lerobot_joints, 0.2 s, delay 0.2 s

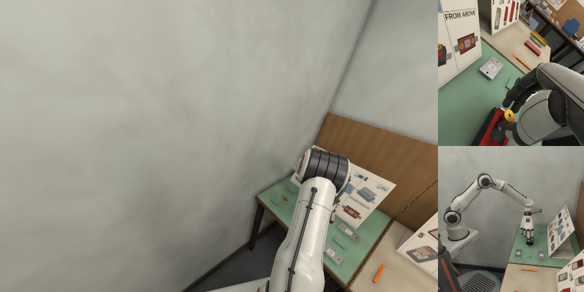R joints 40 45 87 -62 83 110, 411 -468 62, -3 -1 -100, -89 -45 3, 27, tips 21 42 177, 34 91 178, 9 91 178, -14 57 93, -30 56 84. Torso joints 556. Base. Camera 29 139 840, 82 -14 -56, -17 -99 0
{"j1.pos": 39.5, "j2.pos": 44.9, "j3.pos": 87.5, "j4.pos": -61.5, "j5.pos": 83.4, "j6.pos": 109.8, "grip.pos": 20, "thumb_x.pos": 21.2, "thumb_y.pos": 42.4, "thumb_z.pos": 176.9, "index_x.pos": 33.8, "index_y.pos": 90.8, "index_z.pos": 177.8, "middle_x.pos": 8.7, "middle_y.pos": 91.0, "middle_z.pos": 178.1, "ring_x.pos": -14.0, "ring_y.pos": 57.2, "ring_z.pos": 93.4, "little_x.pos": -30.4, "little_y.pos": 55.9, "little_z.pos": 84.1, "t1.pos": 555.9, "forward.pos": 0.0, "left.pos": 0.0, "turn_left.pos": 0.0}

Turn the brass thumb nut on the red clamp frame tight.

{"j1.pos": 38.9, "j2.pos": 42.1, "j3.pos": 92.7, "j4.pos": -63.5, "j5.pos": 76.8, "j6.pos": 109.4, "grip.pos": 2, "thumb_x.pos": 21.4, "thumb_y.pos": 50.6, "thumb_z.pos": 175.7, "index_x.pos": 33.9, "index_y.pos": 83.6, "index_z.pos": 177.9, "middle_x.pos": 8.7, "middle_y.pos": 83.0, "middle_z.pos": 177.3, "ring_x.pos": -14.1, "ring_y.pos": 57.3, "ring_z.pos": 93.6, "little_x.pos": -29.7, "little_y.pos": 55.9, "little_z.pos": 83.6, "t1.pos": 555.9, "forward.pos": 0.1, "left.pos": 0.1, "turn_left.pos": 0.0}
